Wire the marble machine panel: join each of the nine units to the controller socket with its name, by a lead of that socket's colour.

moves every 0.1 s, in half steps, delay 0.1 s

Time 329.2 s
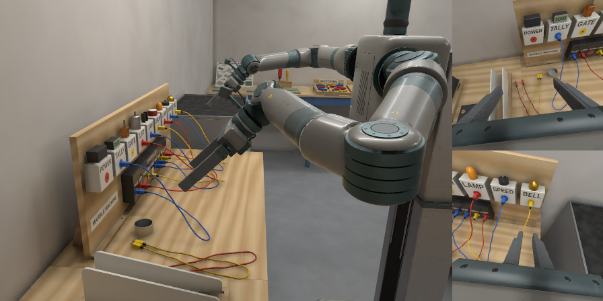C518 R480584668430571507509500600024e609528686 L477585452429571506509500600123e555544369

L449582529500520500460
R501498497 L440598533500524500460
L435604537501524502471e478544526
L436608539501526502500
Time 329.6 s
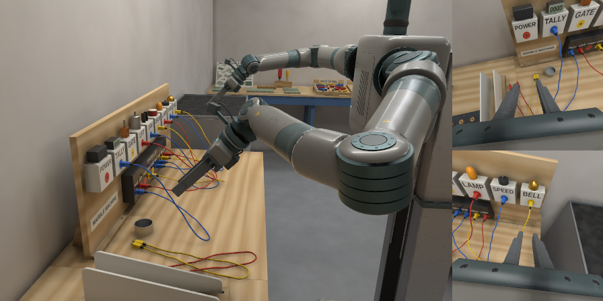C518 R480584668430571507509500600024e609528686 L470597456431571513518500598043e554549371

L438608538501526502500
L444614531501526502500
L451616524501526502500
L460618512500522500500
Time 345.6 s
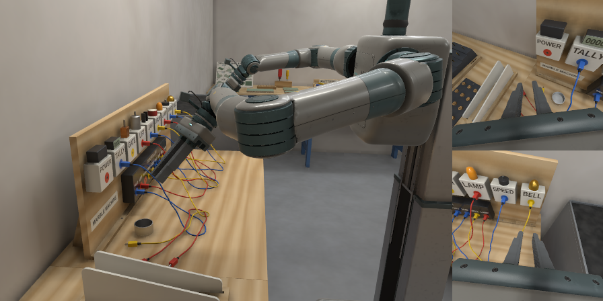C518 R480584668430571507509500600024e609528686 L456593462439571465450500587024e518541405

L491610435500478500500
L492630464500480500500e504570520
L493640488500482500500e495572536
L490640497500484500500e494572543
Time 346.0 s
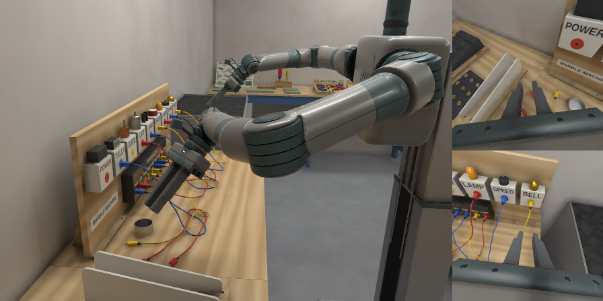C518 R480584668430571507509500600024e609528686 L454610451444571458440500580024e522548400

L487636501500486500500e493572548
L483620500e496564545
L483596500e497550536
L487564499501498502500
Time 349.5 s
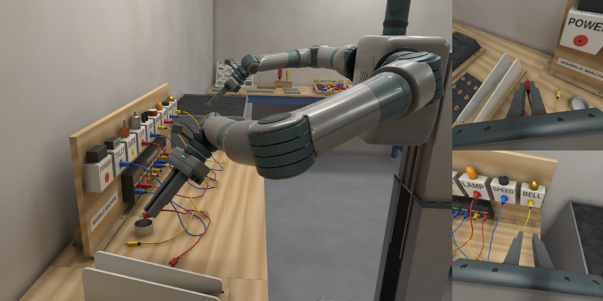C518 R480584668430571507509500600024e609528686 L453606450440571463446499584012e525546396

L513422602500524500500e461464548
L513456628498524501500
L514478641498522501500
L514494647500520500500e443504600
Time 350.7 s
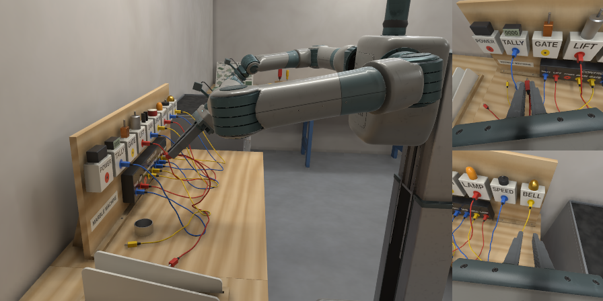C518 R480584668430571507509500600024e609528686 L459591511431571485480500598012e506540436

L508518643502524499500e490514608
L496548624502524499500e497526588
L483580597503526501500
L468610560501526502500
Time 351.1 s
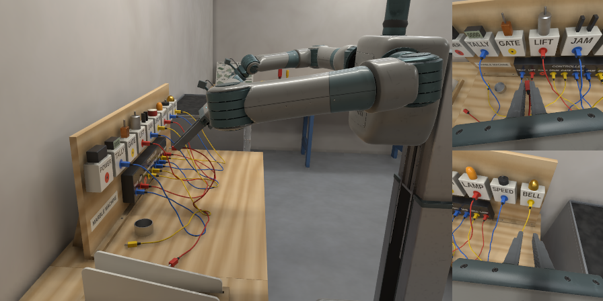C518 R480584668430571507509500600024e609528686 L460594534430571494491500600012e504542453

L461626531501524502500
L455632512500520500500e516568496
L456626503502516499500e516562496
L462606498e514552503
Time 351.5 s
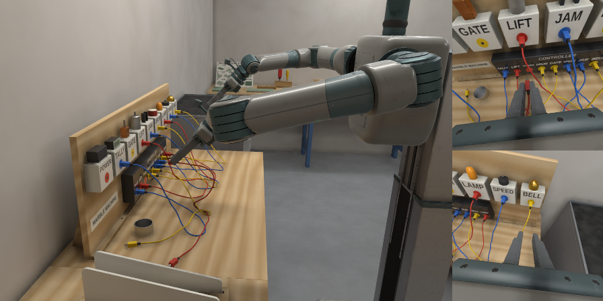C518 R480584668430571507509500600024e609528686 L454612543429571503504500600012e505552456

L473582498e512542504
L483548496501502502500
hold
L499506496
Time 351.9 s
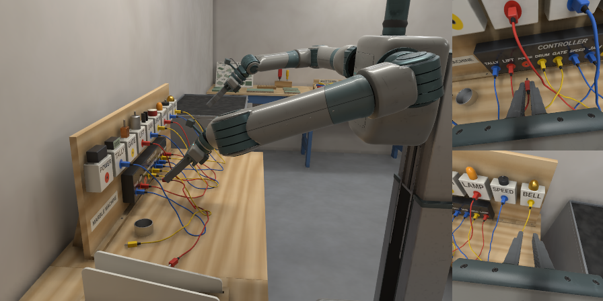C518 R480584668430571507509500600024e609528686 L449627543430571506508500600012e507559457

hold
hold
hold
L482498503
L463496509
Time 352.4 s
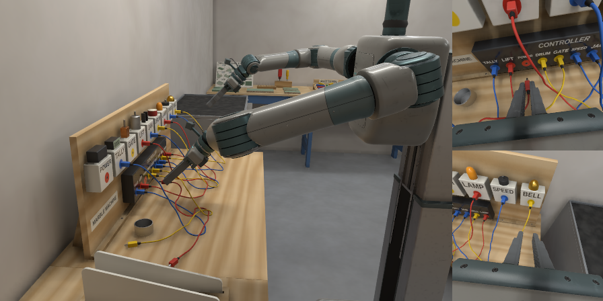C518 R480584668430571507509500600024e609528686 L448628543429571506508500600012e507559457

L444496510
L437496510
L442496506e498492527
L450496503e498492527
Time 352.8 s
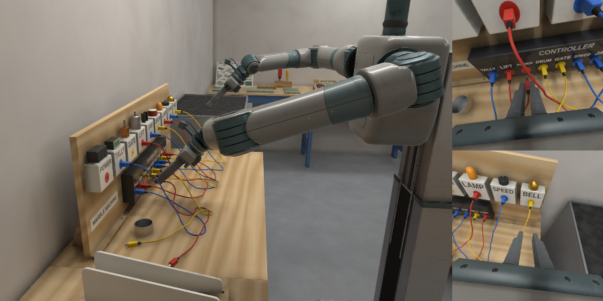C518 R480584668430571507509500600024e609528686 L441628544430571506508500600012e507559460

L458496502e498492522
L464498502
L468498500
hold
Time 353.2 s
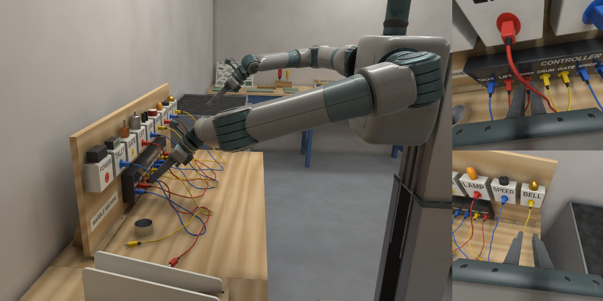C518 R480584667430571507509500600024e609528686 L434628545430571506508500600012e507558463

hold
hold
hold
L495498498
L506498498
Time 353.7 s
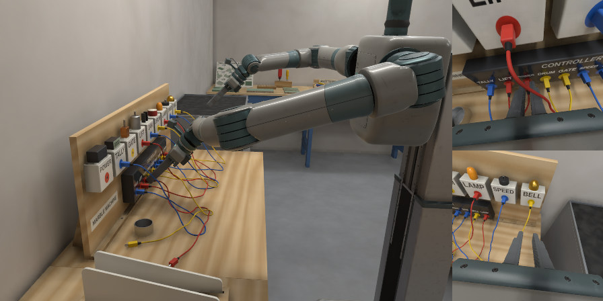C518 R480584668430571507509500600024e609528686 L433628545430572506508500600012e507558464

L507496497
hold
hold
hold
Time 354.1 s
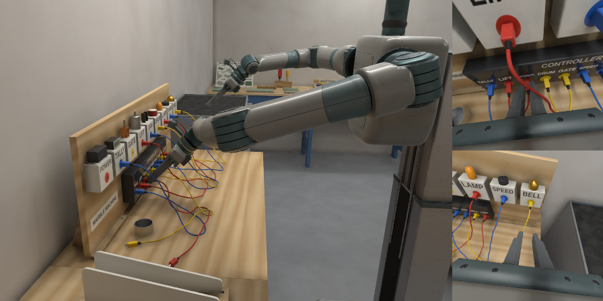C518 R479585668430571507509500600024e609528686 L433628545430571506508500600012e507558462

hold
hold
L503496497
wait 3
L503496497500500500512
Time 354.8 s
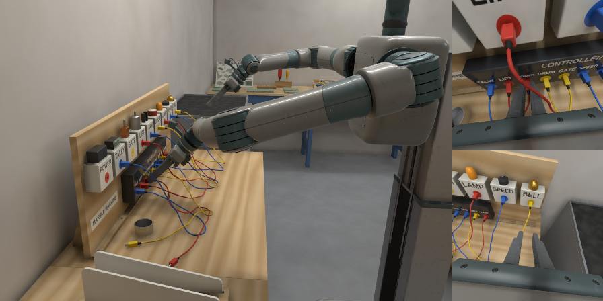C518 R480584668430571507509500600024e609528686 L434628545430571506509500600012e507558462

hold
hold
L504498499
L508492499
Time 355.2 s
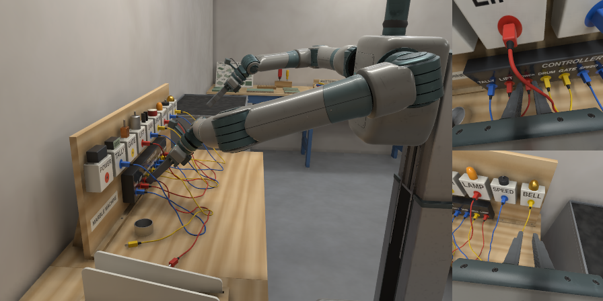C518 R480584668430571507509500600024e609528686 L434627545430571506509500600024e507558462

L525478497
L545456495
L563428492500496500500
L575408489500494500500e488456481
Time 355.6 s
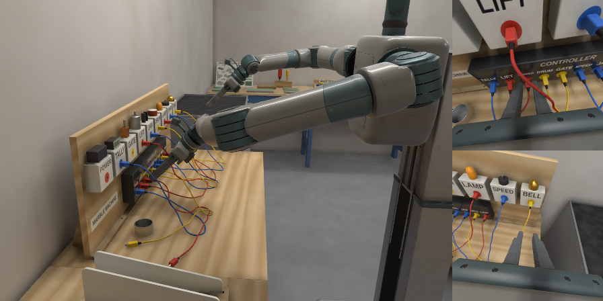C518 R480584668430571507509500600024e609528686 L438624545430571506509500600024e507557461

L580394489500490500500e487446488
L582386489500490500500e486442493
L581384482500488500500e488444498
L577388467500486500500e490446487
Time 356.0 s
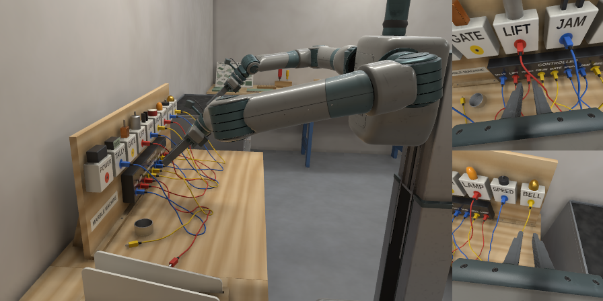C518 R480584668430571507509500600024e609528686 L450608544429571503504499600024e505550457

L565402437500484500500
L546422406499484498500
L524450378499486498500
L507474361499486498500e512484396
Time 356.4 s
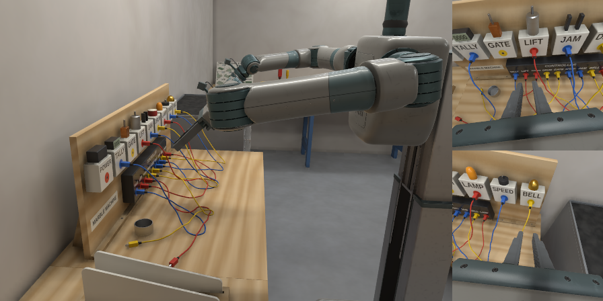C518 R480584668430571506509500600024e609528686 L459593534429571498497499600024e504542452

L495490355498486501500e518488385
L491496355498486501500e524488383
L489498356498488501500e531492380
L489498356500488500500e538492379
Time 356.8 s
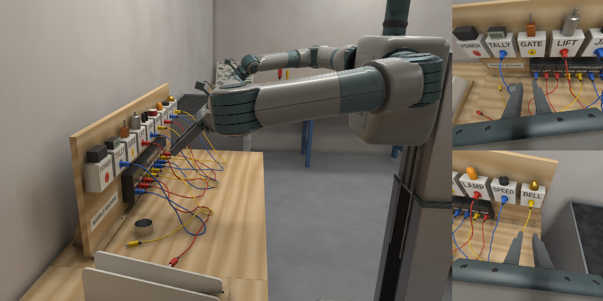C518 R480584668430571507509500600024e609528686 L459591512430571493490500599024e506540434

L490498353500488500500
L488502354500488500500
L485510357500486500500
L479530368500486500500e548506411
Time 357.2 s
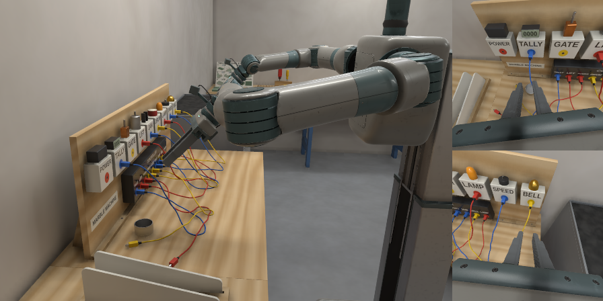C518 R480584668430571507509500600024e609528686 L457591489430571489483499599024e513539415

L471558391500486500500
L463588420500486500500
L460612454500486500500
L457624479500486500500e497568529
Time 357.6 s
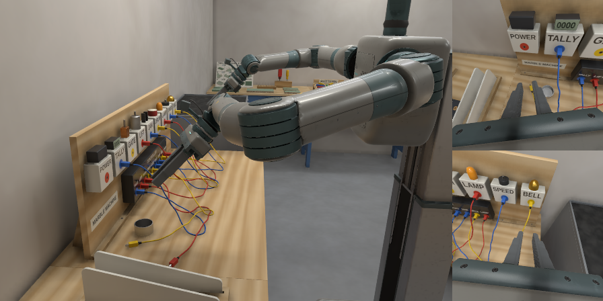C518 R480584668430571507509500600024e609528686 L452601473431571483476499597024e520541402

L457630496500488500500e490570545
L458630502500490500500e489568552
L458626504500492500500e491570553
L462614502e493562548
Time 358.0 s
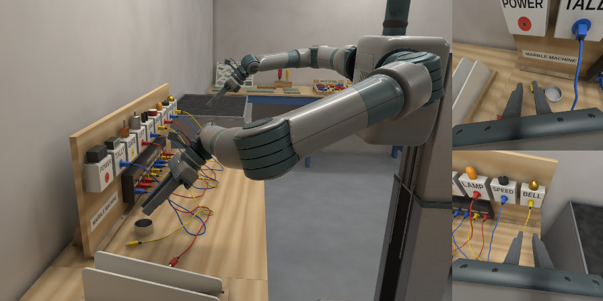C518 R480584668430571507509500600024e609528686 L445621471433571478469500595024e519552407

L470592501e496548538
L479564502501498502500
L489536500
hold
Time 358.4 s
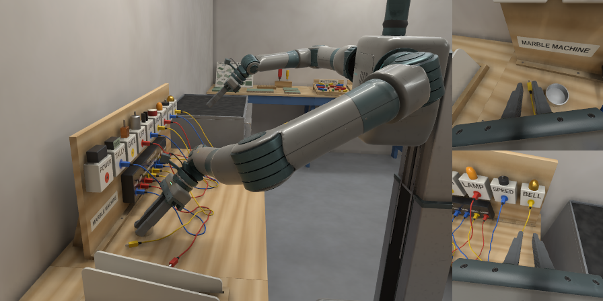C518 R480584668430571507509500600024e609528686 L439636472433571477467500594024e519560413

L502504499
hold
hold
L497516497
L490532496
